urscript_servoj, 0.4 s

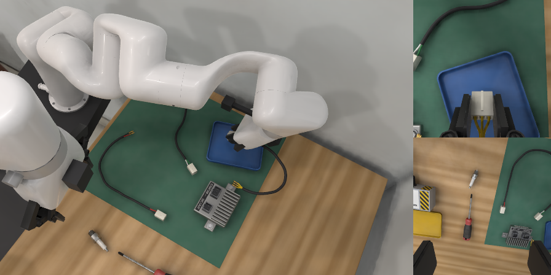R joints 38 -2 4 81 0 101 -138, 390 -34 342, 0 0 -100, 0 100 0, 89. L joints -154 -60 123 44 36 118 158, 616 291 94, -46 8 -88, 17 99 1, 22. Camera 628 -147 934, -9 43 -90, 94 33 7
servoj([0.6645, -0.0263, 0.0658, 1.4114, 0.0011, 1.7550, -2.4122]) # right
rq_move(0) # right
servoj([-2.6894, -1.0416, 2.1509, 0.7633, 0.6264, 2.0668, 2.7619]) # left
rq_move(192) # left

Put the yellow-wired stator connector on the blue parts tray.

servoj([0.6643, -0.0251, 0.0655, 1.4091, 0.0016, 1.7573, -2.4123]) # right
servoj([-2.8124, -1.2001, 2.2041, 0.5619, 0.6706, 2.1516, 2.8119]) # left
rq_move(255) # left
